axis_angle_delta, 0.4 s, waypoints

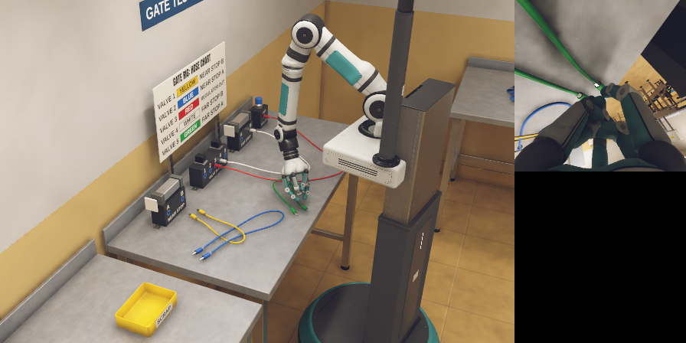R 268 172 896, -48 25 -84, -74 39 54, 22, tips 0 24 109, 14 -4 147, -16 -18 81, 5 -8 127, -14 -4 147. Base. Camera -714 1765 2131, 51 -69 -52, -80 -60 0

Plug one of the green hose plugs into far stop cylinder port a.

position: -0.7 0.2 -3.0; rotation: -0.18 -0.49 -0.85 0.3; gripper: 3.1; thumb: 0.0 0.4 -0.9; index: 0.1 0.0 0.0; middle: 0.4 0.2 1.2; ring: 0.8 -1.0 -1.7; little: 0.0 0.0 0.0
